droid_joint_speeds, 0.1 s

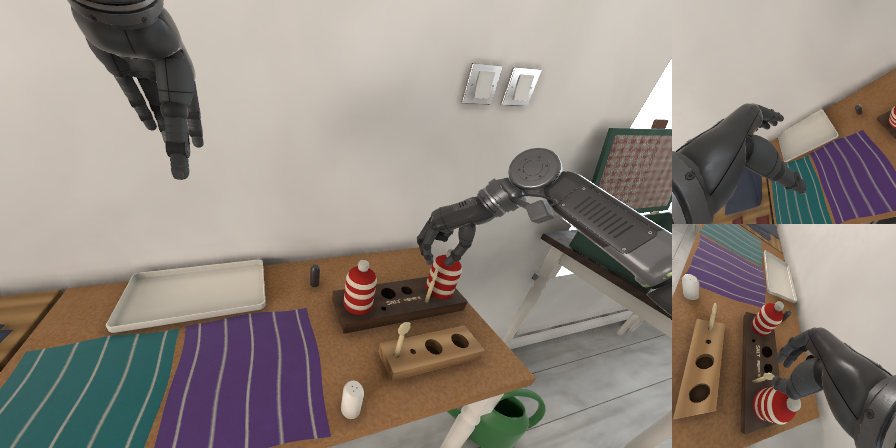R joints 105 71 -76 82 115 -80 -44, 526 -397 154, 1 1 -100, 55 84 1, 21, tips 15 29 125, 23 65 125, 6 65 126, -10 40 66, -21 39 59. L joints 137 15 -78 75 -95 101 -120, 536 24 384, 0 0 -100, -100 0 0, 96, tips 15 12 123, 21 -106 124, 4 -106 125, -13 -107 122, -28 -104 102. Torso joints 158. Base. Head -19 19. Camera 188 -33 479, 80 -31 -51, -32 -94 7

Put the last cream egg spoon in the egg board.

[0.04, 0.19, 0.02, 0.49, -0.19, 0.24, 0.64, 0.78, 0.000, 0.000, 0.000, 0.000, 0.000, 0.000, 0.000, 0.000, 0.000, 0.000, 0.000, 0.000, 0.000, 0.000, 0.000, 0.00, 0.00, 0.00, 0.00, 0.00, 0.00, 0.00, 0.00, 0.000, 0.000, 0.000, 0.000, 0.000, 0.000, 0.000, 0.000, 0.000, 0.000, 0.000, 0.000, 0.000, 0.000, 0.000, 0.000, 0.000, 0.000, 0.00, 0.00, 0.00]
